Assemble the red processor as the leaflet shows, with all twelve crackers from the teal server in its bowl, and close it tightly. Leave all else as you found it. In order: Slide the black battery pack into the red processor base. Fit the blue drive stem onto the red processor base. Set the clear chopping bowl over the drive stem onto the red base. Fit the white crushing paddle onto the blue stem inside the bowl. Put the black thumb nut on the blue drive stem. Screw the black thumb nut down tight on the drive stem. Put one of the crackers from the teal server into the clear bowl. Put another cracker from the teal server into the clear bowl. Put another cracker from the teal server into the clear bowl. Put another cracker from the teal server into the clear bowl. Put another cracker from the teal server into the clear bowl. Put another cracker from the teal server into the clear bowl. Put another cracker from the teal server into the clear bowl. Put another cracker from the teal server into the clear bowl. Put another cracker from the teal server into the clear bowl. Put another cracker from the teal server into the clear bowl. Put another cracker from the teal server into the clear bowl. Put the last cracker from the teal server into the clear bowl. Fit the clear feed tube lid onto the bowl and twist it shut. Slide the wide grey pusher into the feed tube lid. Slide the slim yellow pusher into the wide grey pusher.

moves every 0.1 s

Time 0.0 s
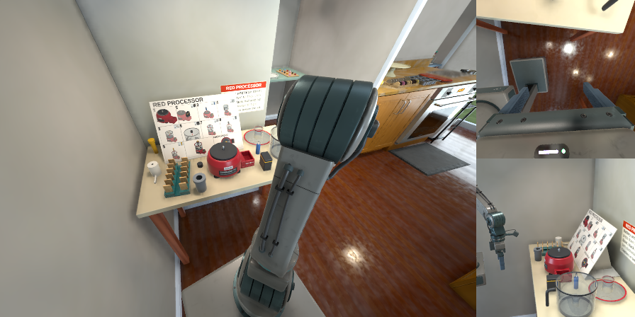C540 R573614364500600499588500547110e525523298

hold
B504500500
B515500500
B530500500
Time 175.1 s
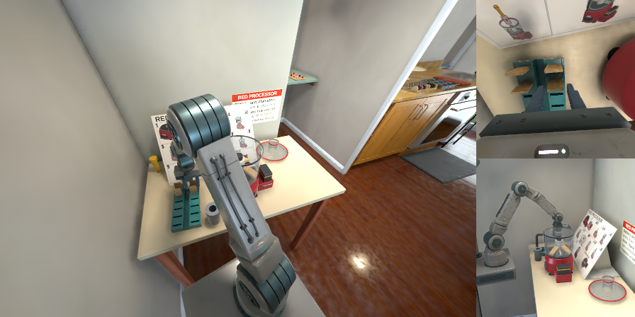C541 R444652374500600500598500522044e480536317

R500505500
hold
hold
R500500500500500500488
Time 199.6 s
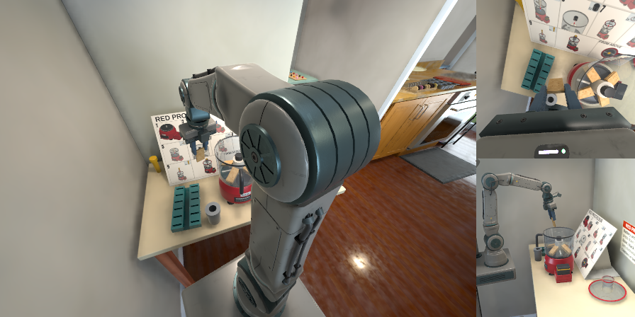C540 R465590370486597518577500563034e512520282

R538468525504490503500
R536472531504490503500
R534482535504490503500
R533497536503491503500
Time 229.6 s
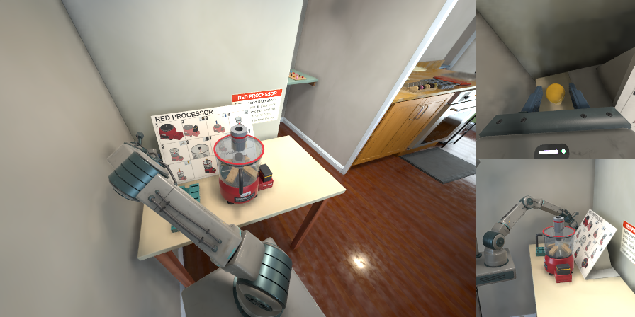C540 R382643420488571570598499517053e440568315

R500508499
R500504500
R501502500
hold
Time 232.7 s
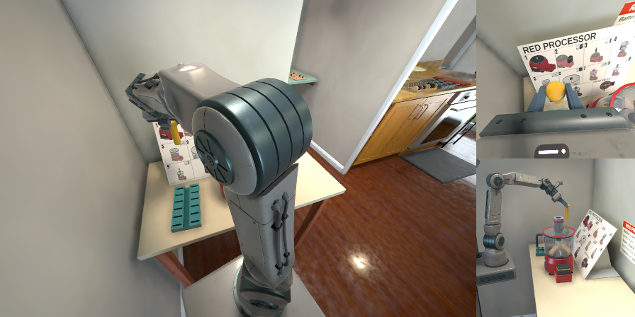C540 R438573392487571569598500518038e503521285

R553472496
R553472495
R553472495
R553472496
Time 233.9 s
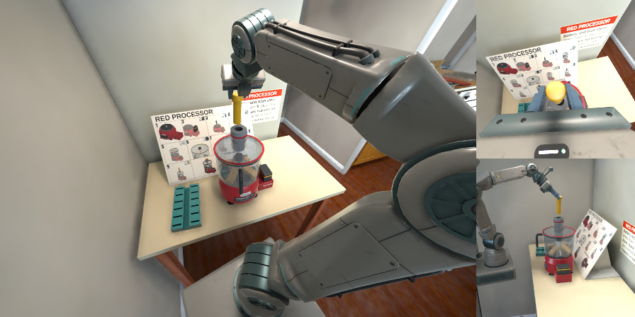C540 R499547385487571569598500518038e551527272

R503512500
R499505500
R500501500
hold
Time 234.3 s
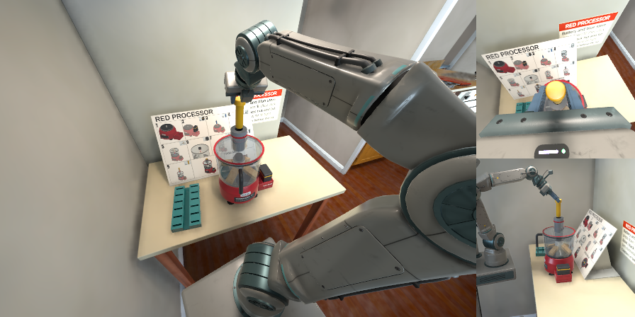C540 R500551385488571569598500518038e552528271

hold
hold
R499506500
R498511501e503501501
R499512501
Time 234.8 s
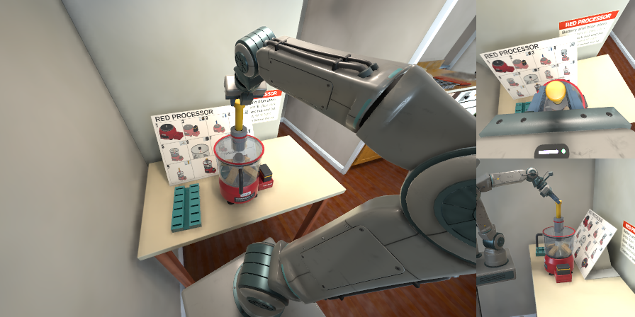C540 R500553386488571569598500518038e553528271

R500508501
R500504500
hold
hold
hold
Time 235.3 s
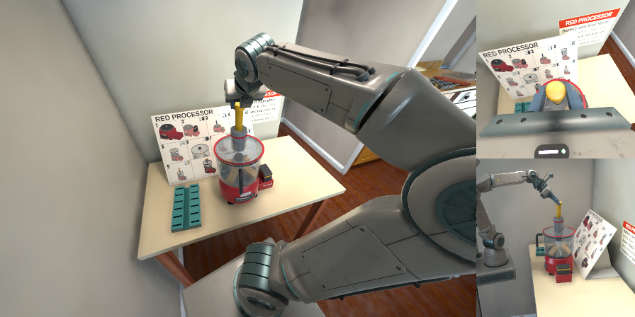C540 R500555386487571569598500518038e553528271

R500512500
R500525500
R500531500
R500529500
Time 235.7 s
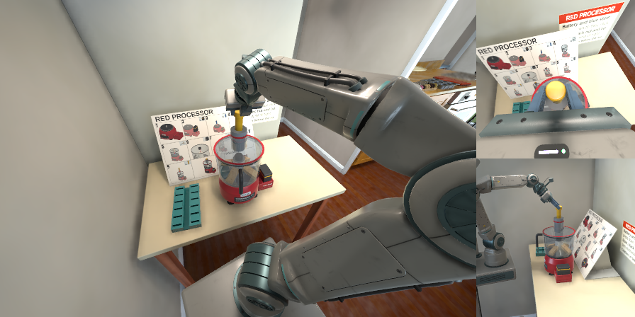C540 R500563386488571569598500518038e553528270

R500527500e501501499
R500525500
R500519500
R500513500
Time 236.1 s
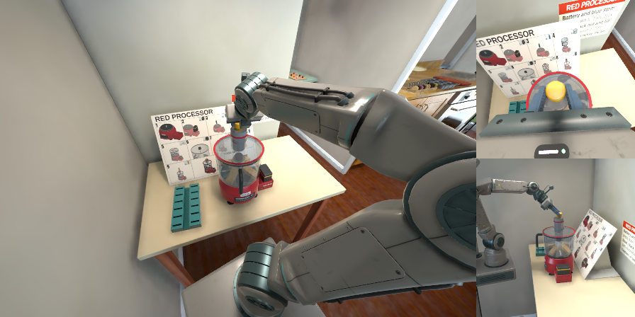C540 R500573386487571569598500518038e553528270

R500507500
R500504500
hold
hold
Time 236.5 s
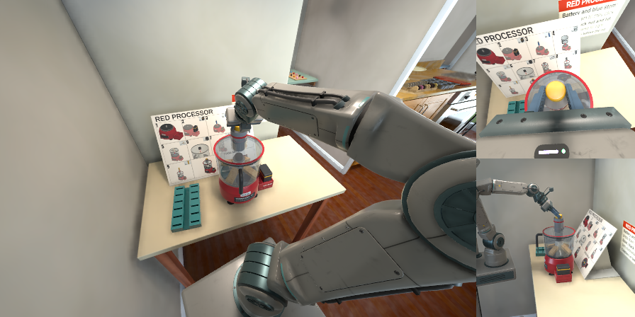C540 R500575386487571569598500518038e552528270

R500500500
hold
hold
R500500500500500500510
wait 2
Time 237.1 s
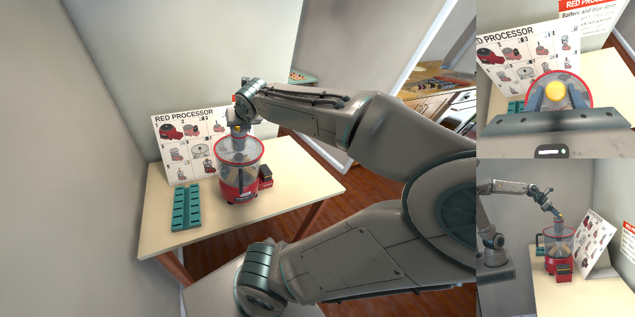C540 R500575386487571569598500518048e552528270

hold
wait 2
R500489499
R501478496500500500540
R503469487500500500540
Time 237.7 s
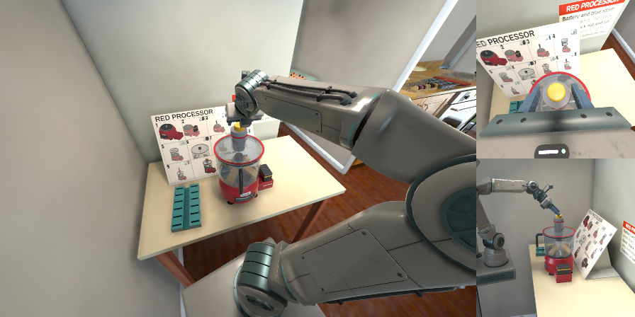C540 R500570384488571569598500518078e553528269

R505467479500500500540e517509490
R505468474500500500521
R505473474
R504481480
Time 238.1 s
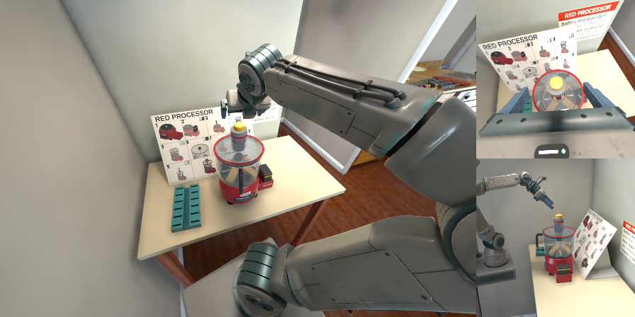C540 R502557374488571569598500518110e559532264

R502488487
R501494494
hold
hold
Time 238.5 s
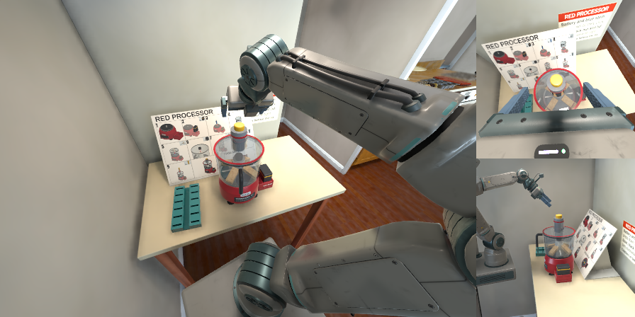C540 R502555372488571569598500518110e561533262

hold
hold
hold
hold
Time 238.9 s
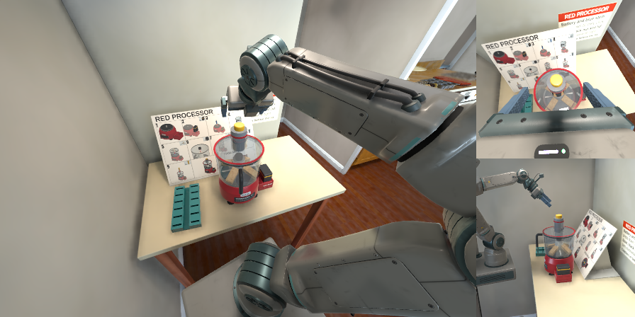C540 R502555372488571569598500518110e561533262

hold
hold
hold
hold
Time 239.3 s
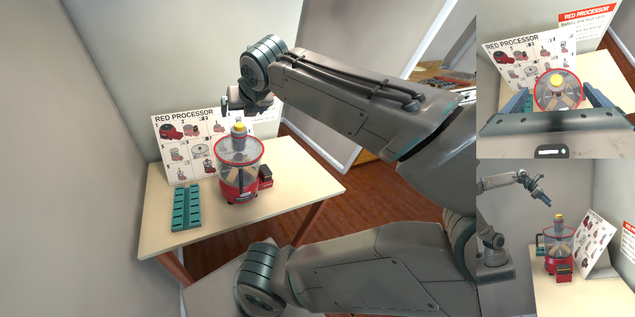C540 R502555372488571569598500518110e561533262

done
